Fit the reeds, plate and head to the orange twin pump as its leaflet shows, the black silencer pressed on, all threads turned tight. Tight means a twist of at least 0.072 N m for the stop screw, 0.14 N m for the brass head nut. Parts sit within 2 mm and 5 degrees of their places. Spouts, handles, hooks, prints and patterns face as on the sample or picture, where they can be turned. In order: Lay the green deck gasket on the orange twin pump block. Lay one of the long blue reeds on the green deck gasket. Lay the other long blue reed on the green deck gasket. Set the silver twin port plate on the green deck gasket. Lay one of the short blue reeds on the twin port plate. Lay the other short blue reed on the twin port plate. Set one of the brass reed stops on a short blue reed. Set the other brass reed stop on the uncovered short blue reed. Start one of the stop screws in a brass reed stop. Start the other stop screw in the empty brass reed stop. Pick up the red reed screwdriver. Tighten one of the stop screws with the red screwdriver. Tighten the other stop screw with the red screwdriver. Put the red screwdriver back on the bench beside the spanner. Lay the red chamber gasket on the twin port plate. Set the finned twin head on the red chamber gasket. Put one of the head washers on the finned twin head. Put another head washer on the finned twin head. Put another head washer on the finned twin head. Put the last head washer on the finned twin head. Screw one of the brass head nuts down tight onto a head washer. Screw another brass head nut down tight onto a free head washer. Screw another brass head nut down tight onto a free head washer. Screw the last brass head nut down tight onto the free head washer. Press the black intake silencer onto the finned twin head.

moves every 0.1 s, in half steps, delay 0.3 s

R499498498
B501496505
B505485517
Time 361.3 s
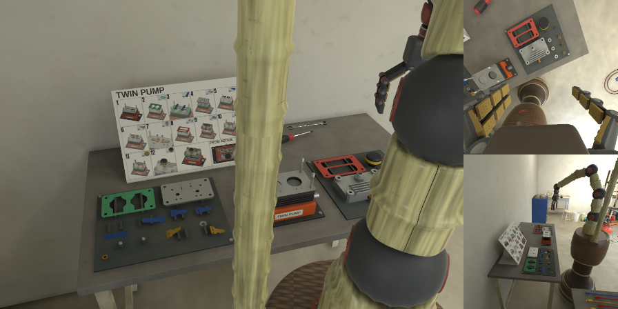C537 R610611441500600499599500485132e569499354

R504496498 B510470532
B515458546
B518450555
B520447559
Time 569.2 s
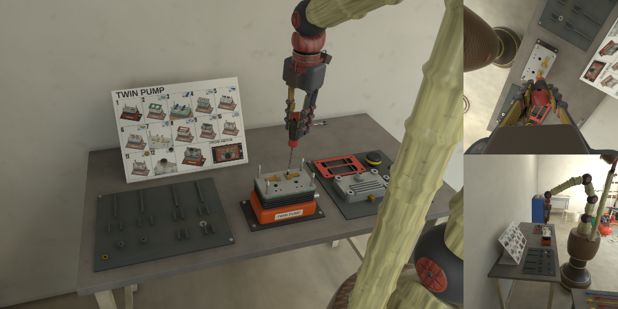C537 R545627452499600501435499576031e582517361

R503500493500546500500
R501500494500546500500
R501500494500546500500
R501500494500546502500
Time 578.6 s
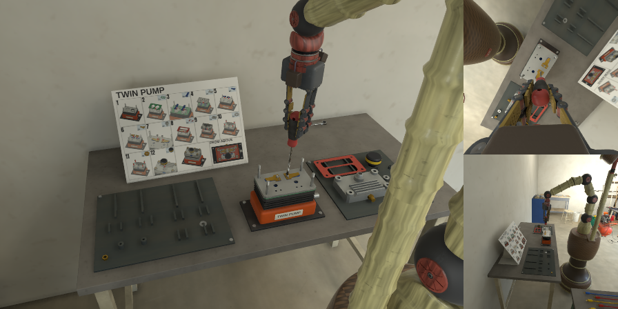C537 R544627452500600500425500567031e582517362

R501502496502548502500
R501502494502548502500
R501502494502546502500
R501502494503546504500
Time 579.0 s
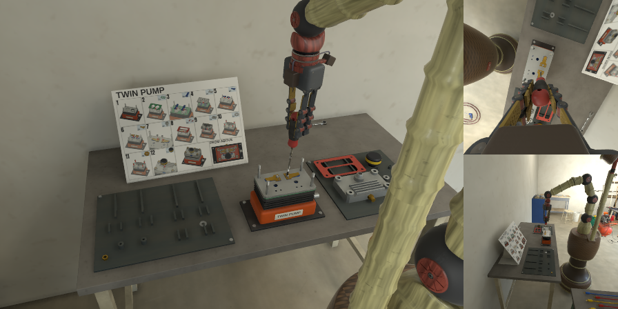C537 R545627451500600501448500586031e582517362

R501502496501546504500
R501502496500548502500
R501502496500548502500
R501500494502546502500
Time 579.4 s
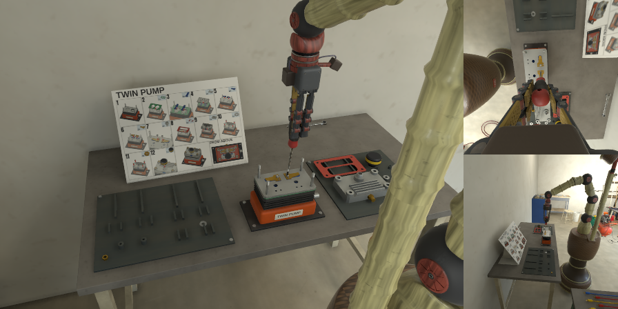C537 R545627450501600501480499598031e582517361

R501500494503546504500
R499500496503546504500
R499500496500546502500
R500500498500546502500
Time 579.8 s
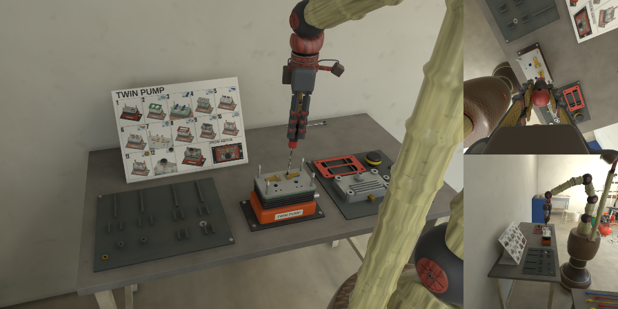C537 R544628450501600501515499599031e582517361

R499500496501548504500
R501500496503548504500
R499500496503546504500
R499500496500546502500
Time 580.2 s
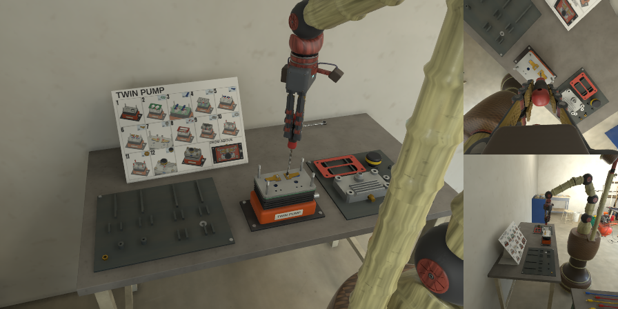C537 R544628449501600501547499588031e582517360

R498500498500546502500
R500500498501546504500
R500500498501546504500
R499500496501546504500
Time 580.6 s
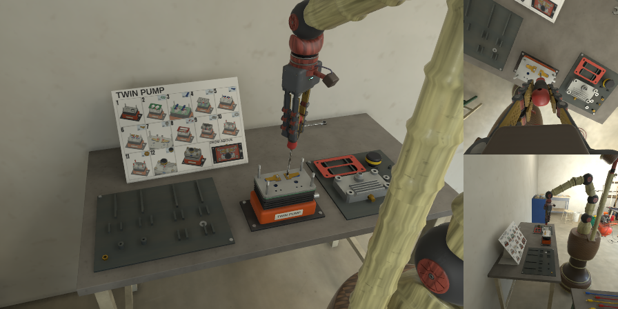C537 R544628449500600501572499569031e582517360

R497500496502546502500
R498500498500546502500
R498500498501546504500
R498500498501546504500
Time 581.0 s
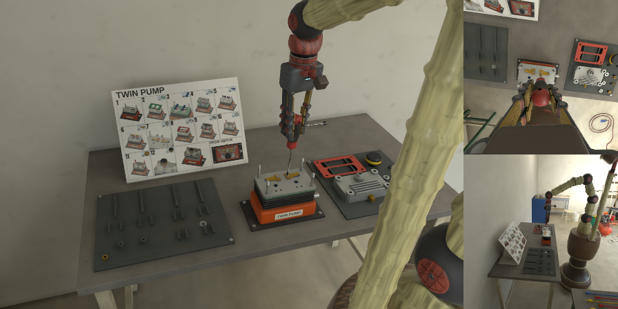C537 R543628449500600501593499537031e582517360

R498500498503546504500
R498498498501546504500
R498498500501546504500
R498498500501546504500
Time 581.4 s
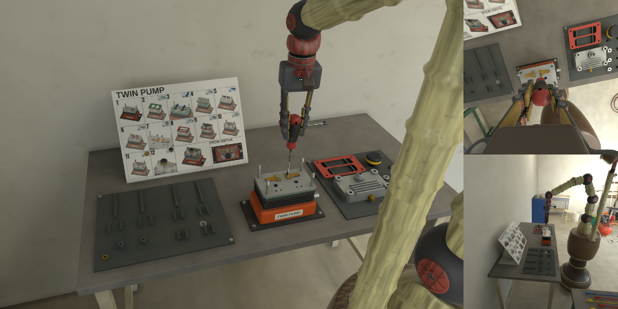C537 R542628449501600501600499503031e582517360

R498498500503546504500
R498498500503546504500
R498498500503546504500
R500498500503546504500
